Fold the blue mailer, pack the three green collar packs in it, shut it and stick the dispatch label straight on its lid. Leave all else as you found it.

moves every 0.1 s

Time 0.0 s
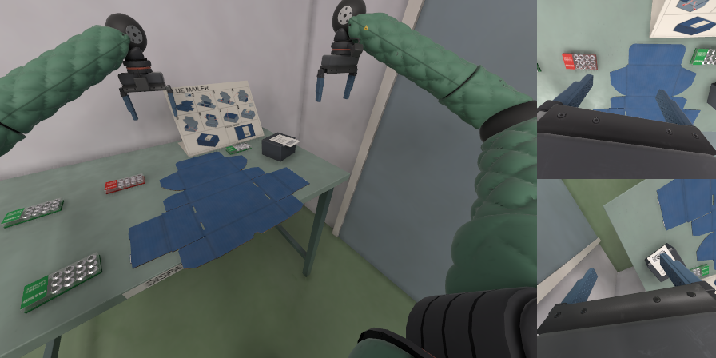C536 R555535418500600500407500463110e644534346 L403546404500600500593500537110e346543303

R499498498 L499499498
R499497498 L500497499
R500494499e496497504 L500494499e505498505
R500489499e496492504 L500490498e504493504
R499484498e496487504 L500485498e504488504
R499481498e496483504 L499481498e504485504
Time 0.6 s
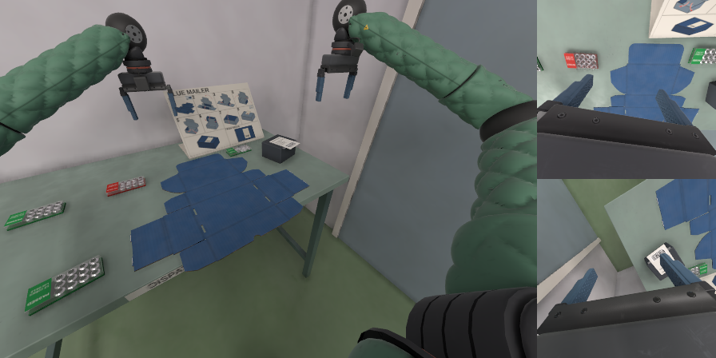C536 R555535417500600500407500463110e644534346 L403546403500600500593500537110e346543303

R499478498e496480504 L499478498e505482505
R499474498e495479505 L500475498e505480505
R499470499e494477506 L500471499e506477506
R500473499e495478505 L499473499e506478505
R500476498e496479504 L499477498e505480505
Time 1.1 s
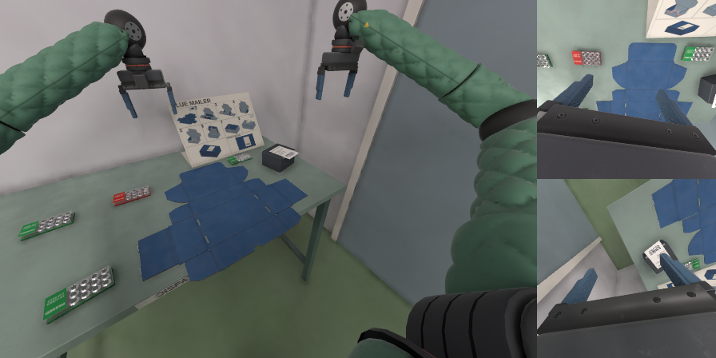C536 R555533418500600500407500463110e644534347 L403544403500600500593500537110e347542303

R499477498e496479504 L500477498e505480505
R499476498e495478504 L500476498e505479505
R499479498e496482504 L499479498e505482505
R500479498e495483505 L499480498e505484505
R499479499e495482505 L500479499e505483505
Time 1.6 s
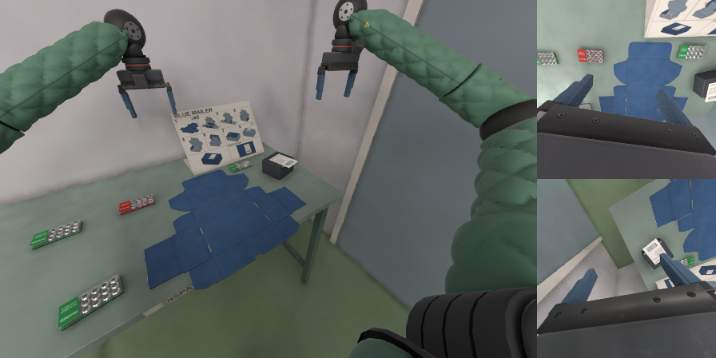C536 R556533417500600500407500463110e644533346 L403544403500600500593500537110e346542303

R499479498e496481504 L500480499e505482505
R499480498e496481504 L499480498e504482505
R500475498e495479505 L499476498e505480505
R499474498e495478505 L500475498e505479505
R499475498e495478505 L500476498e505479505
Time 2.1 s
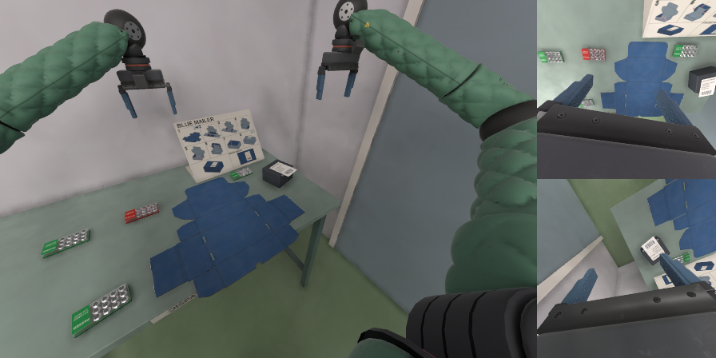C536 R555533417500600500407500463110e644534346 L403544403500600500593500537110e346542303

R499476498e495478504 L499477498e505480505
R500478499e495481505 L499478498e505482505
R499479498e495482505 L500479498e505482505
R499479498e495480505 L500479499e505481505
R500477498e495479504 L499478499e505481505
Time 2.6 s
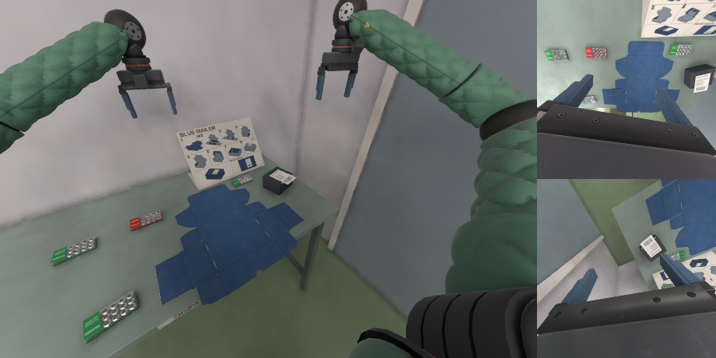C536 R555534417500600500407500463110e644534346 L403544403500600500593500537110e346542303

R500478498e495481505 L499478498e506482506
R499478498e495481505 L500478498e505482505
R499476498e495479505 L500477498e505480505
R499475498e495478505 L499476498e505479505
R499478498e495479505 L499478498e505481505
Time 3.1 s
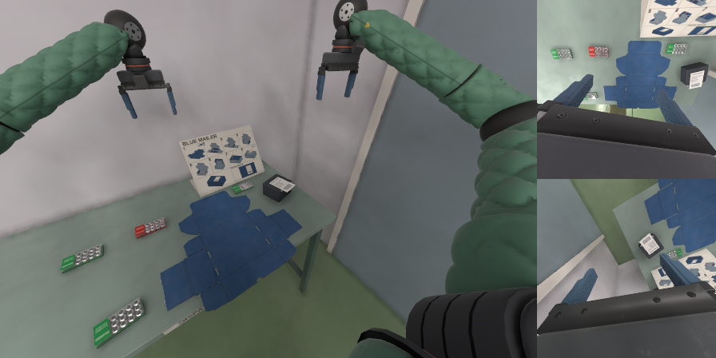C536 R556534417500600500407500463110e644534346 L403544403500600500593500537110e346542303

R499481498e496480504 L500482498e505483505
R499485498e496484504 L500486498e505486505
R499489499e495490505 L499489498e505491505
R499494499e495496505
hold
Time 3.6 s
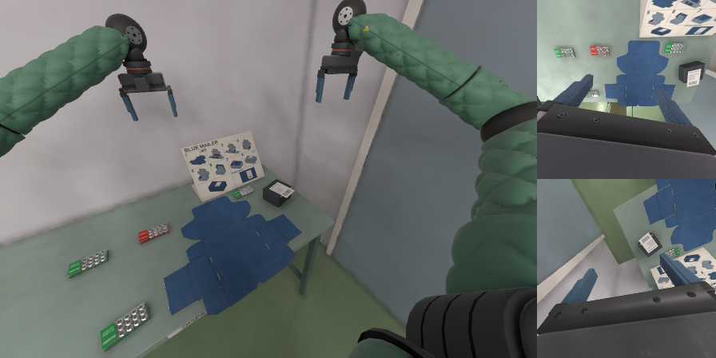C536 R556535417500600500407500463110e645534346 L403546403500600500593500537110e346543302

hold
hold
L500497498
hold
B497497502
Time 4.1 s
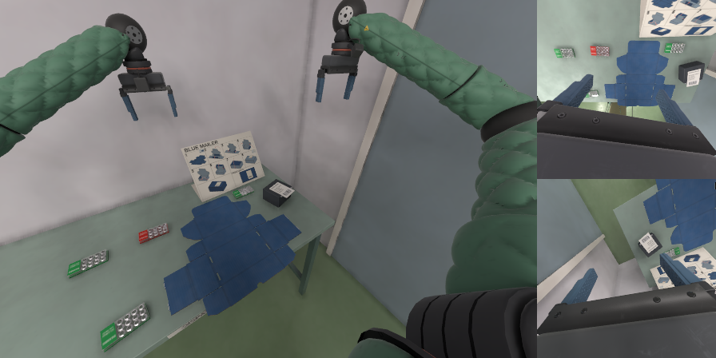C536 R556535417500600500407500463110e645534345 L403546403500600500593500537110e346543302

B490491505
B482483510
B474474515
B468468519
B462462522
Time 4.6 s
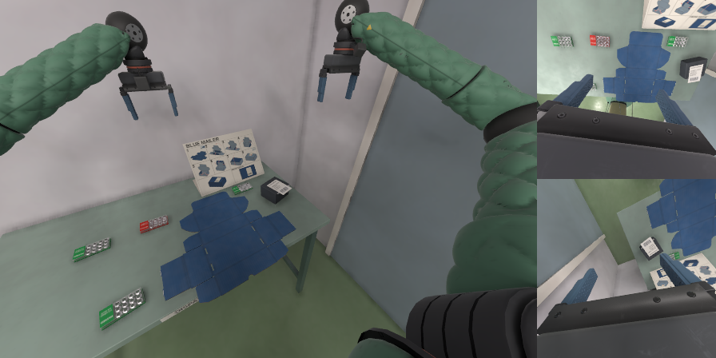C536 R557535416500600500407500463110e645534344 L404546402500600500593500537110e345543305

B457457524
B455455526
B454454526
B456456525
B458458524
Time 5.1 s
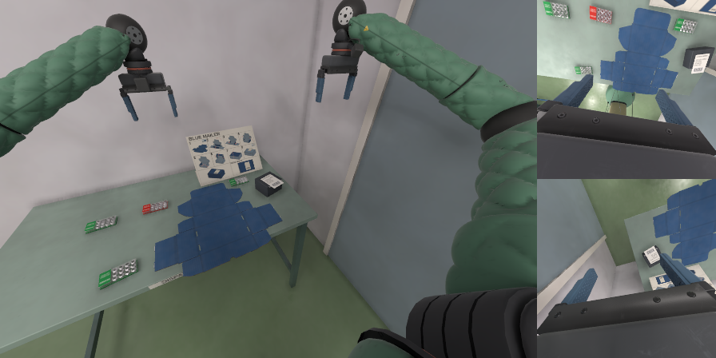C536 R555535417500600500407500463110e643534346 L403546403500600500593500537110e343543305

B463464521
B468469518
B476476514
B483483510
B492492505
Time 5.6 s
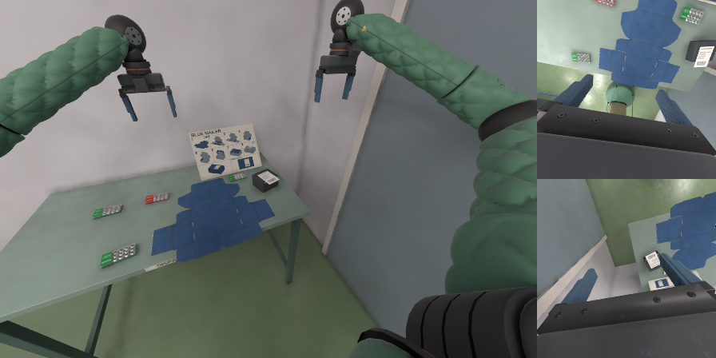C536 R554535418500600500407500463110e642534347 L402546404500600500593500537110e344543304

hold
R498498498
hold
hold
hold
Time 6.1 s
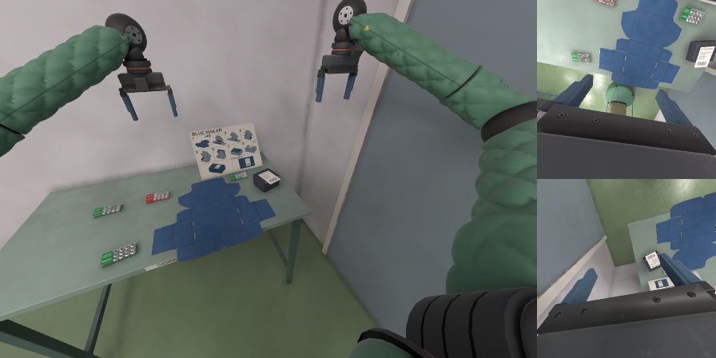C536 R556535417500600500407500463110e646534345 L404546403500600500593500537110e346543302

hold
hold
hold
hold
R480509495505515501460 L506504493500502501500e504495504
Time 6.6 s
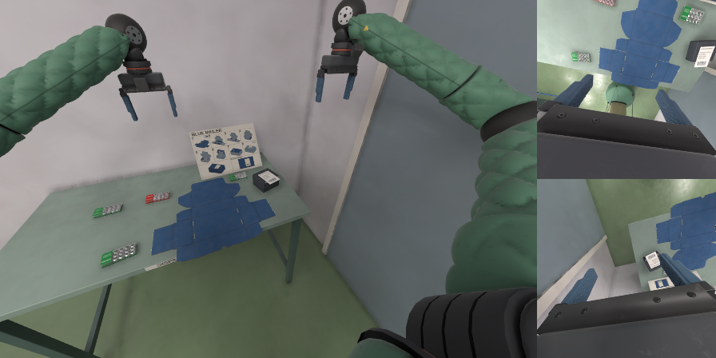C536 R554536417500600501406500466110e645534345 L403547403500600500593500537110e346543302

R463521493510529502460 L515509488499504503500e502489500
R454529494511533505460 L517514489498504504500e504485501
R452534498509533508460 L514517493498504503500e506488504
R451536499508531510478 L513519495497504503500e508489506
R448538496507530512500 L513521496497504503500e508488505
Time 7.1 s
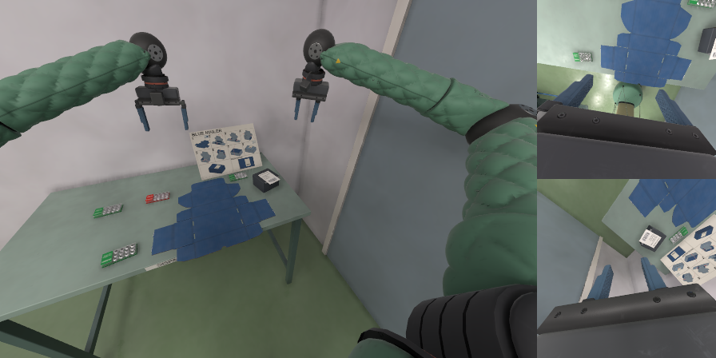C536 R529554416494598520404489526050e641537350 L412556399492600496595508529110e346535301

R448537492505528515500 L512522495497504503500e509488506
R450536488502525517500 L512520494497504503500e510488507
R450534483500523518500 L512520493497504503500e511488508
R449535478498522519500 L512520493497504503500e512487508
R451533475496519519500 L511521493497504503500e513487508
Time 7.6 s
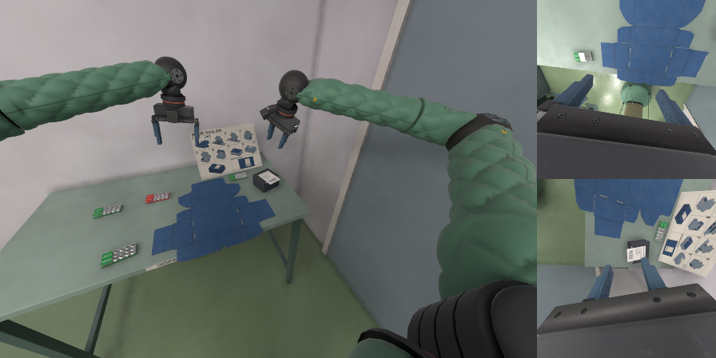C536 R502575408475593527433463564050e635544356 L419569397486599491596516521110e349527301

R452533472493517520500 L510521493497504503500e513490509
R452532468490516521500 L509521493497504503500e512499511
R455529465488514520500 L509521493497505503500e511508512
R455529460486513520500 L510523492497505502500e510514513
R457526458484511520500 L509522493497504502500e509514512
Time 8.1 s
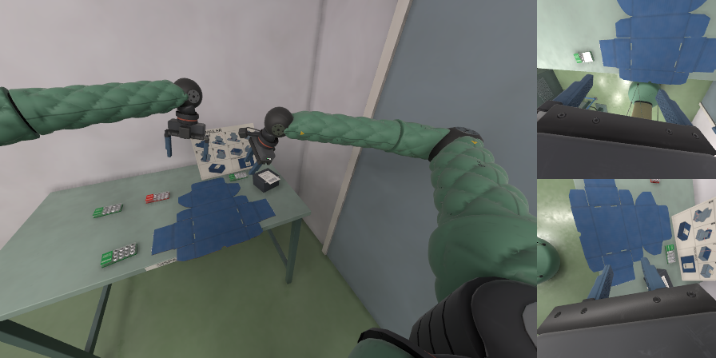C536 R477592390449584519469462587050e630554360 L424582393479597486597522511110e352525304

R458524452481510521500 L508522493498504502500e509514512
R462522449479509520500 L509522493498504501500e509513511
R464519446476508520500 L509522492498504501500e509514511
R466515444474506520500 L508522493498504501500
R468512441471505520500 L508523493498504501500
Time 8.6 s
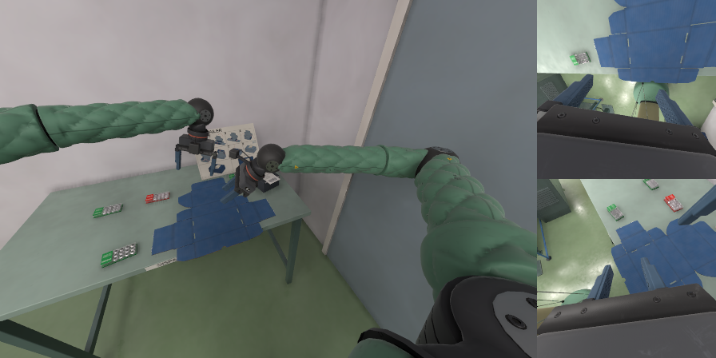C536 R457602363423563497493496600050e626570362 L429595391475596484597525503110e355530308

R471508441470505519500 L507524494498504500500
R477503443469504518500e494538496 L507524494498504500500
R480500445468503519500e495540493 L507524493499504500500
R485496451468503519500e496541490 L507523494499504499500
R488494456468503518500 L506523495499504498500
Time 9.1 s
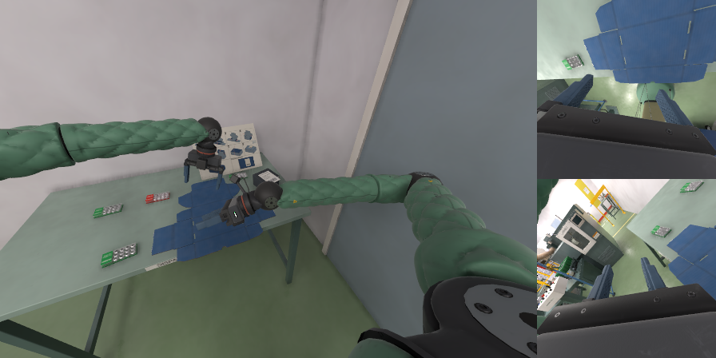C536 R447603335406524476492551586050e623590359 L433609388475595483597525495110e356538310

R491492461468504518500 L505524496500504498500
R493491468468506518500e495535489 L505524496500504498500e504517505
R498493480469509517500e497519494 L505524497501504497500e504517505
R502498491469513516500 L505525498501503496500e503518504
R506505501470517514500 L504526500501503495500e502521503
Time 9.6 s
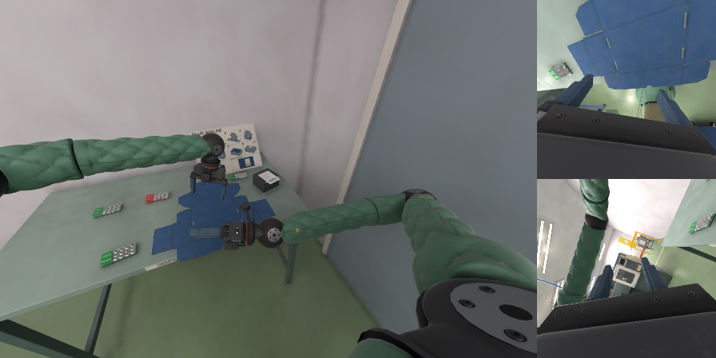C536 R446601326402482492480586546050e623604354 L436623387479597485597519488110e356545311

R510515509471520512500 L503526502502503495500
R515526517474523509500 L502524504504502494500
R520538521476526505500e506532471 L500523505504501493500e495533497
R524548521479527499500e507526473 L498523508505501492500
R527555519482527494500e507523477 L496523511506501492500
